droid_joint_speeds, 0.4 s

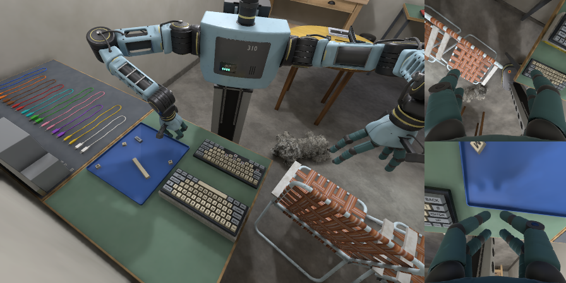R joints 92 70 -109 130 -86 81 -18, 302 -225 74, -25 7 -97, -24 -97 -1, 14, tips 18 -15 131, 19 15 131, -19 15 131, -19 -15 131. L joints 120 58 -103 86 -75 103 -62, 497 340 298, 0 0 -100, 0 -100 0, 112, tips 19 66 131, 19 -66 131, -19 -66 131, -19 66 131. Torso joints 699. Base. Camera 834 -35 688, -64 -4 -77, -13 99 6

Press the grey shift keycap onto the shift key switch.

[-0.08, 0.75, 0.08, -0.03, 0.00, -0.21, 0.90, 0.87, 0.000, 0.000, 0.000, 0.000, 0.000, 0.000, 0.000, 0.000, 0.000, 0.000, 0.000, 0.000, 0.00, 0.00, 0.00, -0.01, 0.00, 0.00, 0.00, 0.00, 0.000, 0.000, 0.000, 0.000, 0.000, 0.000, 0.000, 0.000, 0.000, 0.000, 0.000, 0.000, 0.000, 0.000, 0.000, 0.000]
